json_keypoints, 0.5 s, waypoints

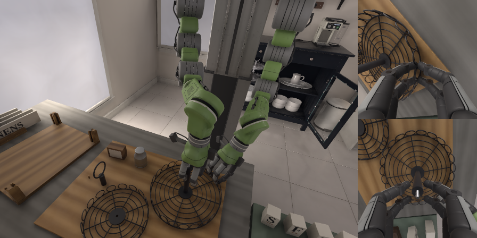R 574 22 126, 0 0 -100, -99 12 0, 26, tips 18 -21 146, 18 21 146, -18 21 146, -18 -21 146. L 479 91 34, 31 -29 -91, -66 62 -42, 0, tips 18 7 145, 18 -7 146, -18 -7 146, -18 8 146. Base. Camera 946 89 614, -77 -26 -59, -36 93 6
{"right": {"points": [573.8, 22.1, 245.9, 596.5, 18.9, 125.9, 550.8, 24.3, 125.9], "thumb": [18.1, -21.4, 146.3], "index": [18.4, 20.7, 146.3], "middle": [-18.4, 20.9, 146.2], "ring": [-18.4, -20.9, 146.3]}, "left": {"points": [442.3, 125.0, 142.7, 472.3, 96.9, 29.5, 485.6, 84.5, 37.9], "thumb": [18.4, 7.1, 145.2], "index": [18.4, -6.7, 145.7], "middle": [-18.4, -6.8, 145.9], "ring": [-18.4, 7.5, 145.9]}, "base": [0.0, 0.0, 0.000]}

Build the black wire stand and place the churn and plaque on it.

{"right": {"points": [556.8, 12.6, 246.3, 568.4, 32.2, 126.3, 544.2, -6.9, 126.4], "thumb": [18.1, -21.5, 146.3], "index": [18.4, 21.2, 146.3], "middle": [-18.4, 20.6, 146.1], "ring": [-18.4, -21.4, 146.2]}, "left": {"points": [441.3, 125.3, 143.0, 471.9, 96.8, 30.0, 485.1, 84.5, 38.5], "thumb": [17.9, -4.7, 139.5], "index": [18.4, 18.1, 130.0], "middle": [-17.4, 18.1, 130.9], "ring": [-17.4, -13.2, 135.0]}, "base": [0.1, 0.0, 0.000]}
